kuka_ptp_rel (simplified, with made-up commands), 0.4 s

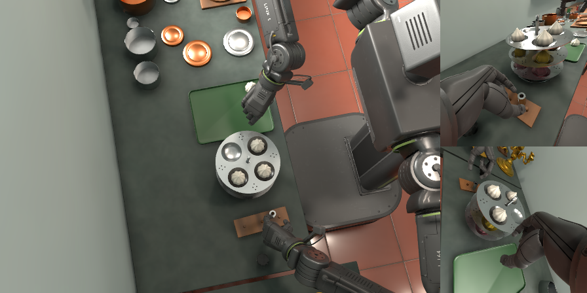R joints 117 42 -115 141 60 -55 65, 379 -55 160, 6 -7 -100, 71 70 -1, 27, tips 12 12 104, 12 66 105, 6 36 63, -8 34 55, -18 33 50. L joints 90 86 -114 125 111 -30 -2, 377 217 70, -27 -46 -85, -86 50 0, 17, tips 13 -19 105, 13 -60 105, 5 -37 62, -8 -34 55, -18 -33 50. Torso joints 671. Base. Camera 561 362 1402, -5 -27 -96, -98 20 0

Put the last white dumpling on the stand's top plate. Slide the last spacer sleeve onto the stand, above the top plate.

R: PTP_REL {A1 -3.61, A2 21.94, A3 -7.31, A4 -6.17, A5 21.44, A6 12.16, A7 -39.28}
R: GRIP(26.6)
L: PTP_REL {A1 -0.05, A2 -0.10, A3 -0.03, A4 -0.13, A5 0.10, A6 0.05, A7 -0.10}
L: GRIP(17.3)
